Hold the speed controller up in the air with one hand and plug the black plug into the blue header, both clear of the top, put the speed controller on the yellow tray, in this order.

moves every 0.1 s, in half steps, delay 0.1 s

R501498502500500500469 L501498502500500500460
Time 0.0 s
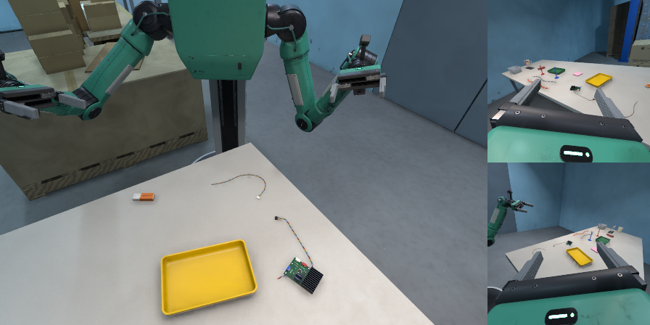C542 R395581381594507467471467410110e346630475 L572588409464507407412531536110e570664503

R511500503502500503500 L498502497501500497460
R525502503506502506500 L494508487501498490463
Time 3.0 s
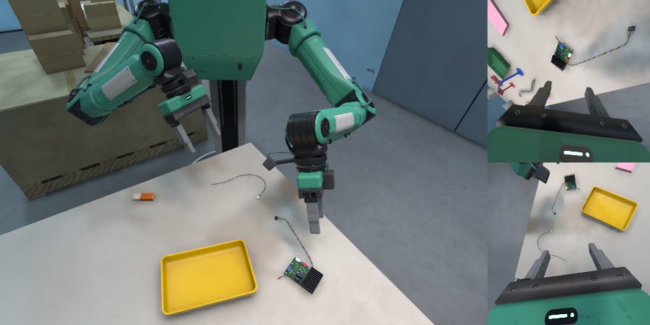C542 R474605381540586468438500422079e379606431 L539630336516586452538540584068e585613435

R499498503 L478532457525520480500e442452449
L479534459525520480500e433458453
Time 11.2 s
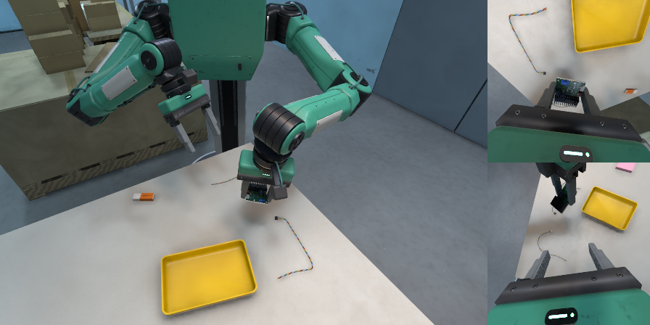C542 R474605381541586468438500422079e379606431 L504622353484598513401483503050e568589418

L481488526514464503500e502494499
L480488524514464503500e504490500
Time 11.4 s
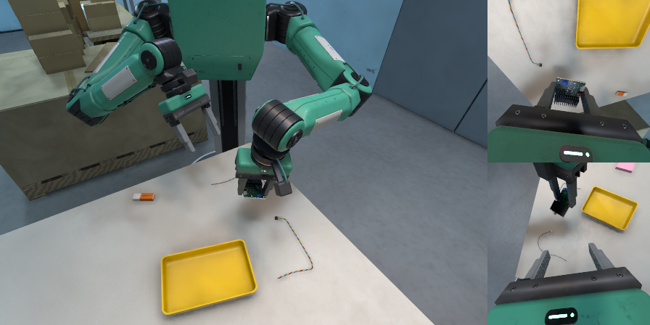C542 R474605381541586468438500422079e379606431 L502621356481597515402482488050e569590419

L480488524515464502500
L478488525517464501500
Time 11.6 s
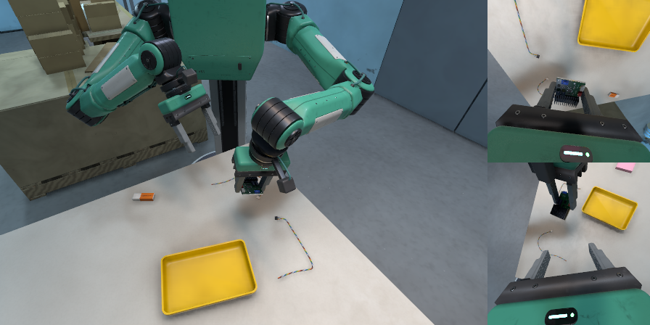C542 R474605381541586468438500422079e379606431 L500620358477596517405482474050e570588419

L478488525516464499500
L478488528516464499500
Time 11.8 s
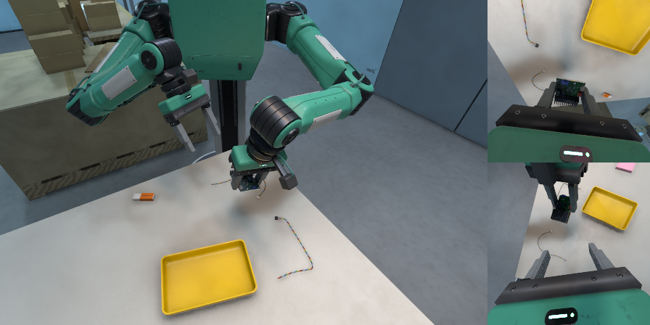C542 R474605381541586468438500421079e379606431 L497619360475595520409484461050e570589419

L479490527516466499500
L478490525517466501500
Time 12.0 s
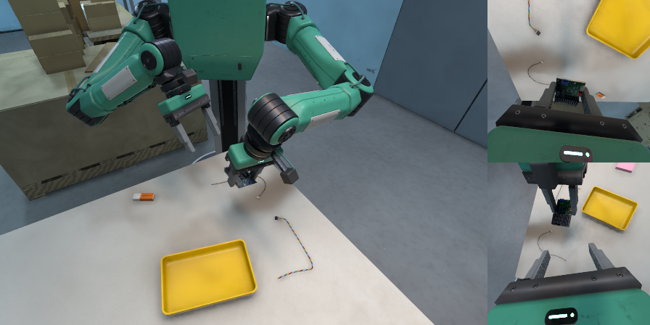C542 R474605381541586468438500422079e379606431 L495618363472594522415487449050e570590419

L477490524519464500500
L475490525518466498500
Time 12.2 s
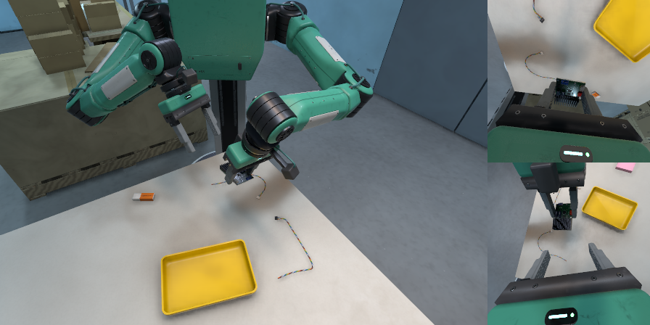C542 R474605381541586468438500422079e379606431 L493618365469592524422490438050e570591419

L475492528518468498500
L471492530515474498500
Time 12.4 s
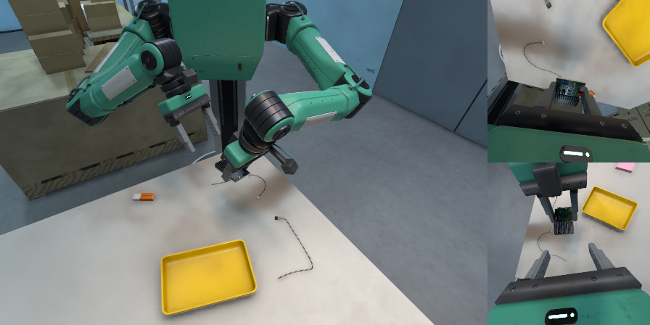C542 R474605381541586468438500422079e379606431 L490617368467591526431495428050e570592419

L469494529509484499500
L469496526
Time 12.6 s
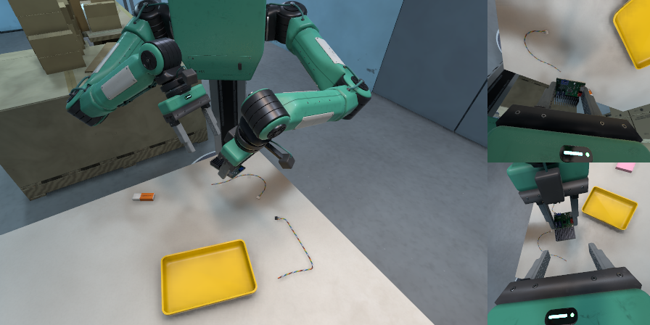C542 R474605381541586468438500422079e379606431 L487616371465590528437500422050e570593420

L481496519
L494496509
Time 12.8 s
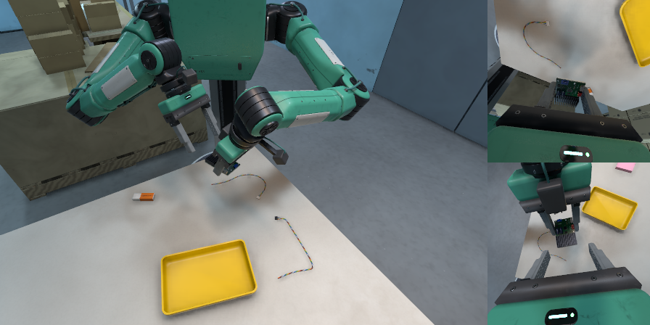C542 R474605381541586468438500422079e379606431 L484616373465589528438500421050e569593419

hold
hold
hold
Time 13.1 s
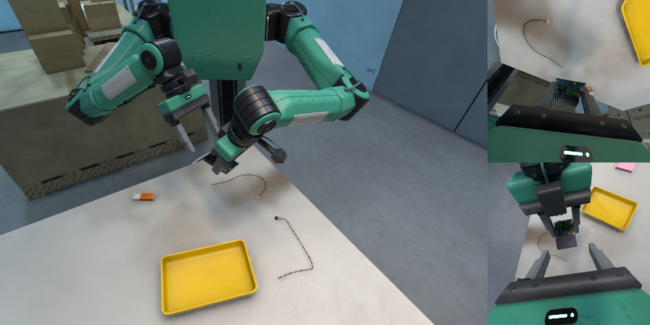C542 R474605381541586468438500422079e379606431 L484616374465589528438500421050e569594419

R506508501499500498500
R513516499498498497500 L499498503
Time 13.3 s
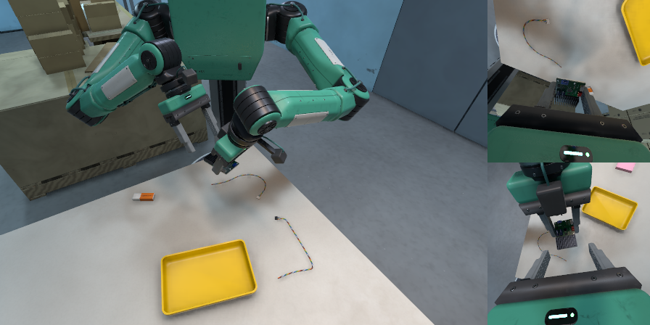C542 R474605381541586468438500422079e379606431 L484616374465589528438500421050e569594419

R518524496497498495500
R517524494495498496500
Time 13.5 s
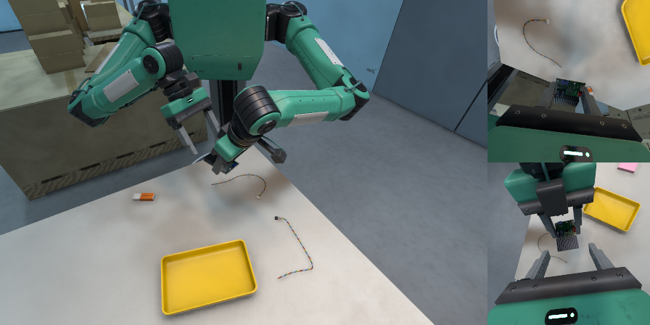C542 R476607381542585468439500421079e379607431 L484616374465589528438500421050e569594419

R517524494
R516522495499500498500
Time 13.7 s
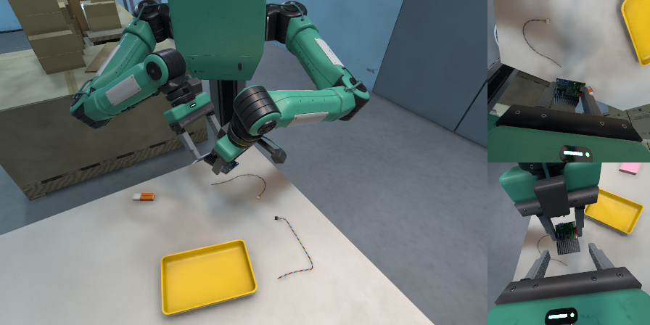C542 R477610380543584467439500421079e380609432 L484616374465589528438500421050e569594419

R513520494499500498500
R508518495
